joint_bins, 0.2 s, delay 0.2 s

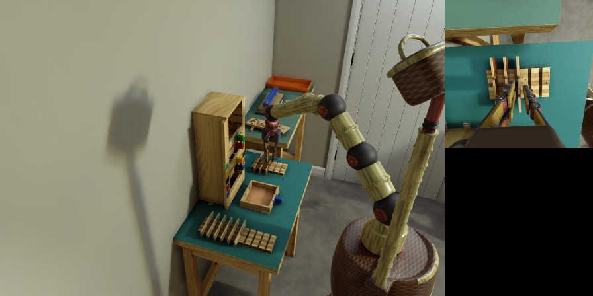R joints 19 50 -8 81 0 57 54, 717 -237 70, 0 0 -100, -96 -28 0, 19. Torso joints 68. Base. Camera -131 1192 1268, 53 -64 -56, -78 -62 -3

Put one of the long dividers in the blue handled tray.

128 130 129 128 128 125 128 36 128 128 128 128
